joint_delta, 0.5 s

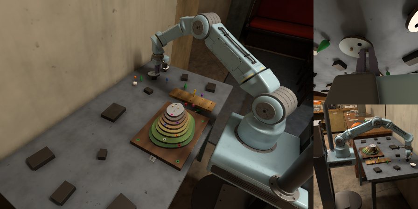R joints 21 60 3 66 -20 64 -15, 678 -220 855, 0 0 -100, -34 -94 0, 7. Torso joints 520. Base. Camera 165 674 1445, 37 -67 -64, -85 -52 5

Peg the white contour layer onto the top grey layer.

R485355517653491491465493
